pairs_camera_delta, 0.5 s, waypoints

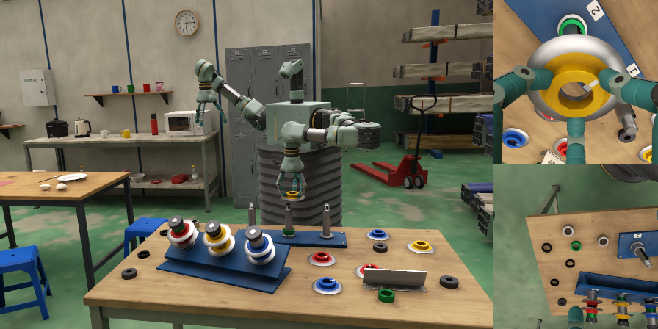R -183 -202 1818, 5 98 22, 70 12 -70, 142, tips 0 -82 147, 71 41 147, -71 41 147. L 182 112 1526, 5 98 21, 32 -21 92, 44, tips 0 30 145, 26 -15 145, -26 -15 145. Base. Camera 647, -5 -98 -21

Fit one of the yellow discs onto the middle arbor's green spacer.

R: position x=+1 y=+0 z=+0 rotation rx=+0.0 ry=+0.0 rz=+0.0 | L: position x=-15 y=+38 z=+20 rotation rx=+0.2 ry=+3.5 rz=+0.7 grip=-15 thumb thumb_x=+0 thumb_y=-25 thumb_z=-11 index index_x=-30 index_y=+19 index_z=-18 middle middle_x=+30 middle_y=+19 middle_z=-18
